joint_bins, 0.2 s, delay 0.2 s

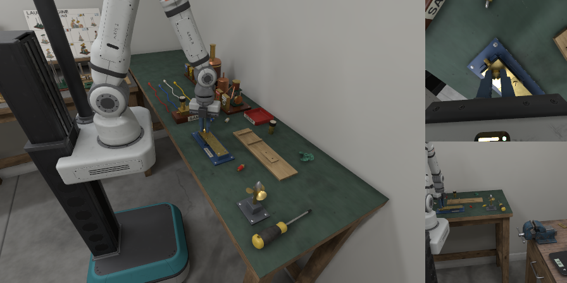R joints 2 15 142 0 22 114, 377 -11 925, 0 0 -100, 90 -44 0, 14. Torso joints 529. Camera 199 -725 1426, 23 76 -61, 96 -27 3

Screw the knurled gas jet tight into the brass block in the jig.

128 128 128 128 128 197 68 128
